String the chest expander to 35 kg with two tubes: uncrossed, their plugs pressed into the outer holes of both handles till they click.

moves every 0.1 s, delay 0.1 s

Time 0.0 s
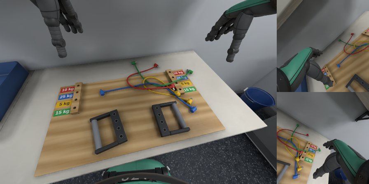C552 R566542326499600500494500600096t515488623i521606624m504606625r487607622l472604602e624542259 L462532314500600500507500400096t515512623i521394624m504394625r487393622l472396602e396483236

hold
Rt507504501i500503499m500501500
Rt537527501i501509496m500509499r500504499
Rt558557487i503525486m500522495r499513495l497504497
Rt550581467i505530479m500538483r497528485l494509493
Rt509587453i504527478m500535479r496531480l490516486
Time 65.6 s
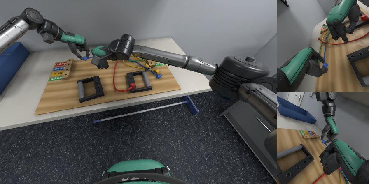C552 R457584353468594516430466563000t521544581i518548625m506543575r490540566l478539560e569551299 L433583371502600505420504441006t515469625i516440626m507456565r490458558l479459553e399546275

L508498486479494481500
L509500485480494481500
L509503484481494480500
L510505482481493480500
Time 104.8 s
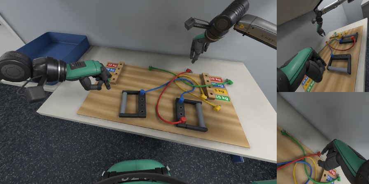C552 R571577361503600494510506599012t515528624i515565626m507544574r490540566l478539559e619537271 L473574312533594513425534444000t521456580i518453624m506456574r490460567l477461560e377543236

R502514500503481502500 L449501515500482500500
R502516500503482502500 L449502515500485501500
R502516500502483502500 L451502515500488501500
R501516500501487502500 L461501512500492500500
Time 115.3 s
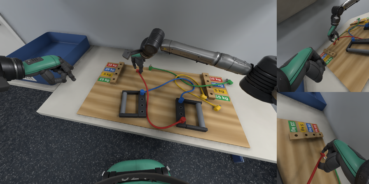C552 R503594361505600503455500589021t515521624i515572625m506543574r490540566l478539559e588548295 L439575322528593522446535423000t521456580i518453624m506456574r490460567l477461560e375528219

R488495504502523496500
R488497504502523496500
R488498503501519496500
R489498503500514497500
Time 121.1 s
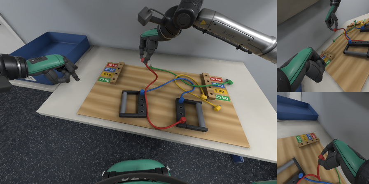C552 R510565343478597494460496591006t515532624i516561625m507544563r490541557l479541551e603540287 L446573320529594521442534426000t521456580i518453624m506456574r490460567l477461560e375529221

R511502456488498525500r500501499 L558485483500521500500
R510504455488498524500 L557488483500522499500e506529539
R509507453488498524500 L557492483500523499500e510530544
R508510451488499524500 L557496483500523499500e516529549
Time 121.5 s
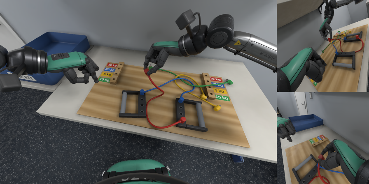C552 R514565325448583480459496591006t515532624i516561625m507545563r490542556l478541551e618544270 L469568313533594512423534446000t521456580i518453624m506456574r490460567l477461560e376539233

R505516449489499523500 L558503483500523500500
R502522450490499521500 L557508483500522500500
R496534462492499516500 L556515484500519499500
R491543478495500510500 L551519485500515499500
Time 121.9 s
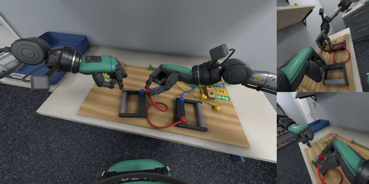C552 R514572305427561469458496591006t515532624i516561625m507545563r490542556l478541551e628540250 L492570306535594501410534472000t521456580i518453624m506456574r490460567l477461560e383551252

R491541490497500505500 L539519488500509500500
R495531496 L525516492
R498519499 L514512495
R499511499 L508507497500500499500
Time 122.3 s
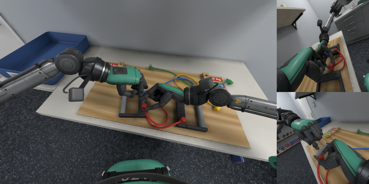C552 R511587301423555467459496591006t515532624i516561625m507545563r490542556l478541551e628545249 L506577301535594497407534483000t521456580i518453624m506456574r490460567l477461560e394560264

R500505500 L503503499
L501501500
hold
hold
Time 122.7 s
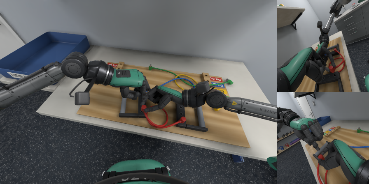C552 R511589301423555467459496591006t515532624i516561625m507545563r490542556l478541551e628546249 L507578301535594497408534483000t521456580i518453624m506456574r490460567l477461560e394560264

hold
R497504505495498496500 L499503500
R495509510491496493500 L497507501
R496510509492497494500 L497512502
R498509504497499497500 L498515502
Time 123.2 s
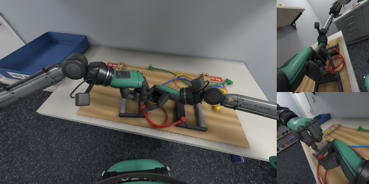C552 R510590303427556462456504590006t515532624i516561625m507545563r490542556l478541551e626548253 L507580301535594497408534483000t521456580i518453624m506456574r490460567l477461560e394561264

R500506500 L499517500
R500505499 L500517499
R500505499 L500514499e499501497
R500505500 L500511500
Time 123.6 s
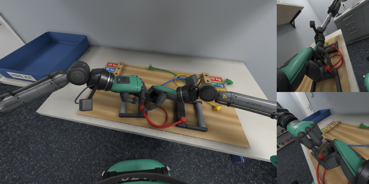C552 R510593303428557460456507589006t515532624i516561625m507545563r490542556l478541551e625550254 L506586301535593497408534483000t521456580i518453624m506456574r490460567l477461560e394563262

R500503500
hold
hold
hold
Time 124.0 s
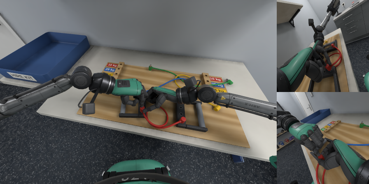C552 R510595303428557460456507589006t516532624i516560625m507545563r490542556l478541551e625551254 L507589301535593497408534483000t521456580i518453624m506456574r490460567l477461560e394563261

R500501500
L500500500
hold
Rt499511496r500501499
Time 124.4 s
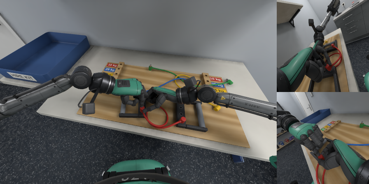C552 R510595304428557460456507589006t516532624i516560625m507545563r490542556l478541551e625551254 L507589301535593497408534483000t521456580i518453624m506456574r490460567l477461560e394563261

hold
L500501500
L501502500
R501501499501500501500 L501504500
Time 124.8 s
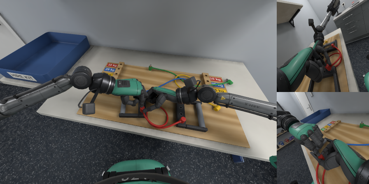C552 R510595304428557460456507589006t516532624i516561625m507545563r490543556l478541551e625551254 L507590301535593497408534483000t521456580i518453624m506456574r490460567l477461560e394564261

L500505500
R500502500 L499506500
R500503500 L499506500
R500504500 L499507500
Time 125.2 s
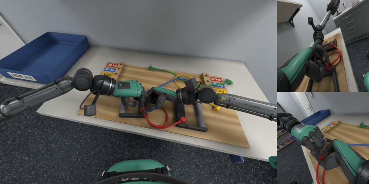C552 R510595304428557460456506589006t516532624i516561625m507545563r490543556l478541551e625551254 L507591301535593497408534483000t521456580i518453624m506456574r490460567l477461560e394564261

R500504500 L498508500
R500503500 L498509500i499500500
R500502500 L498510500
R500502500 L498512501
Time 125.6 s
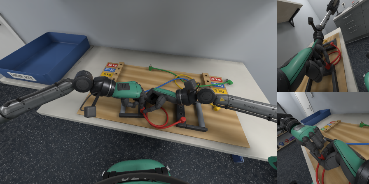C552 R510596304428557460456506589005t515532623i515561625m507545563r490543556l478541551e625551254 L506593301536593497408535483000t521456580i517451625m506456574r490460567l477461560e394565260

L497514501i500502499
L497515501i500503499
Rt501509498i502488496
Li500503499
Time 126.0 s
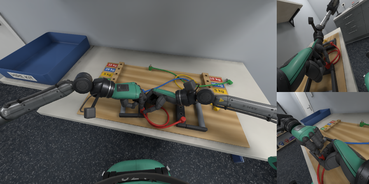C552 R510597304428557460456506589005t514533623i515562625m507545563r490543556l478541551e625552254 L506594302537593497408536483000t521456580i517449626m506456574r490460567l477461560e393565259

Li501505499
Li501505498
Li501507498
Li500505499
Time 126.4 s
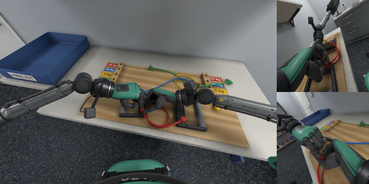C552 R510597304428557460456506589005t514533624i515562625m507545563r490543556l478541551e625552254 L506594302537593497408536483000t521456580i517450625m506456574r490460567l477461560e393565259

hold
Li501505498
Rt501506498i501491497 Li501506498
Rt500502499i500497499 Li501506498
Rt500499500i500501500 Li501506498
Rt500499500i500501500
Rt501498500i500502500
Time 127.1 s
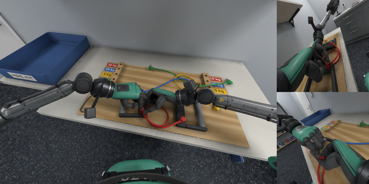C552 R510597304428557461456506589008t514531624i515564626m507545563r490543556l478541551e625552255 L506594302537593497408536483000t521456580i517451625m506456574r490460567l477461560e393565259

Rt501498500i500502500
Rt501494500i500505500m500500502r500499501l500499501
Rt500488501i500510500r500497503l501498503
Rt500484501i500515500m500498507r500498506l500498505
Rt500482501i500517500m500498508r500499504 Li501507497
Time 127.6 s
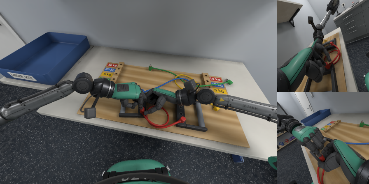C552 R510597304428557460456506589020t514523624i515572626m507544565r490540558l479540553e625552254 L506594302537593497408536483000t521456580i517451625m506456574r490460567l477461560e393565259

Rt501484500i500515500m500499507r500500503
Rm500501505r500501504l501500502
hold
Rl501500502
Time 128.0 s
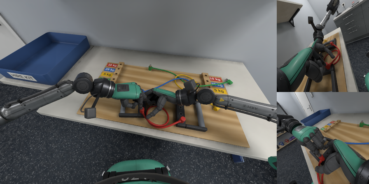C552 R510597304428557460456506589046t515505624i515589626m507543573r490541563l479539557e624552254 L506594302537593497408536483000t521456580i517452624m506456574r490460567l477461560e393565259

Rr500500502l500500502
L498510500i501505498
Rr500499501 L498509500
Rl500500501 L500504500
R500499501 L502498500i500504498
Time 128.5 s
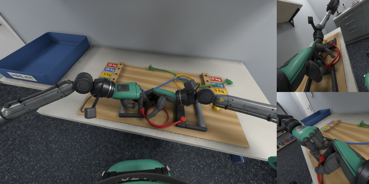C552 R510597304428557460456506589048t515504624i515589626m507544574r490540566l479539559e625552254 L506594302537593497408536483000t521456580i517452624m506456574r490460567l477461560e393565259

R506493503 L502492500
R513486505 L501485500500500501500i500503498
R522477505 L496479502500497502500i500501500
R527471505 L490474505500494503500i500499500
